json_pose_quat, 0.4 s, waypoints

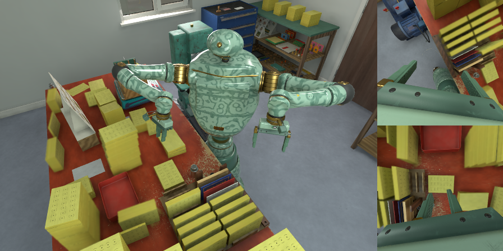R 378 -262 329, 20 -14 -97, -58 -81 0, 33. L 408 246 412, 24 0 -97, 1 -100 0, 110. Base. Camera 1120 111 1156, -70 -21 -68, -25 97 -4
{"right": {"position": [0.378, -0.262, 0.329], "rotation": [0.036, 0.945, -0.303, 0.115], "gripper": 0.033}, "left": {"position": [0.408, 0.246, 0.412], "rotation": [0.001, 0.992, 0.007, 0.123], "gripper": 0.110}, "base": [0.000, 0.000, 0.000]}

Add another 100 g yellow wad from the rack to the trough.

{"right": {"position": [0.377, -0.264, 0.329], "rotation": [0.035, 0.945, -0.303, 0.115]}, "left": {"rotation": [0.000, 0.992, 0.007, 0.123]}, "base": [0.039, 0.051, 0.138]}
